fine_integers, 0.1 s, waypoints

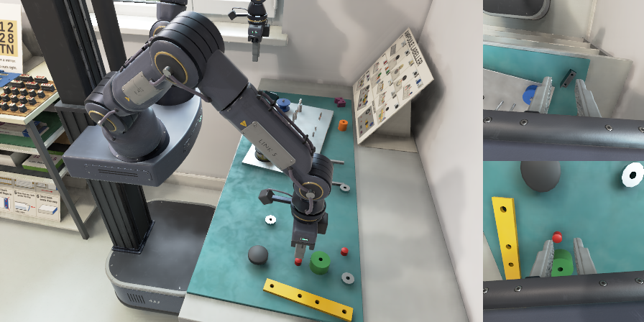R 519 -365 59, 0 1 -100, 4 100 1, 27. L 322 356 191, -1 0 -100, 0 100 0, 32. Base. Camera 461 -833 714, -12 74 -66, 99 16 0
51929,-36465,5932,-638,-31396,-149,2711,32164,35641,19054,-69,-31357,23,3201,0,0,0

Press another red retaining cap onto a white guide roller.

51980,-37497,5146,-599,-31388,-37,2711,32156,35743,19015,0,-31406,-7,3201,52,13,1
